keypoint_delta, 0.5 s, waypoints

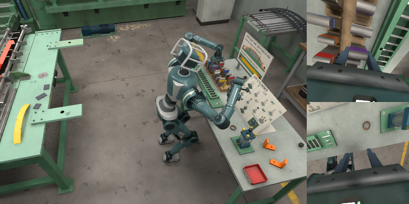R 561 1137 1045, -1 100 0, 22 0 -98, 54. L 594 1265 1651, 0 100 1, -98 0 -22, 50. Base. Camera 2229, -1 73 68, 100 1 0

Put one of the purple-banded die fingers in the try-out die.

R500500500 L442457516510500501490500497 B500500500
